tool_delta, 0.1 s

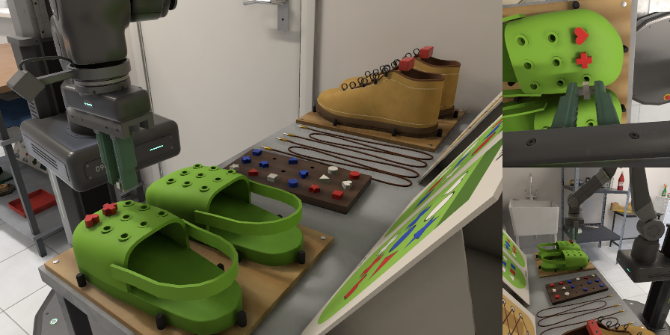R -181 250 484, 0 100 0, -80 0 60, 18. Camera 365, -2 45 89, 100 4 0

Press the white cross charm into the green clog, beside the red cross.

R500500500500500500482
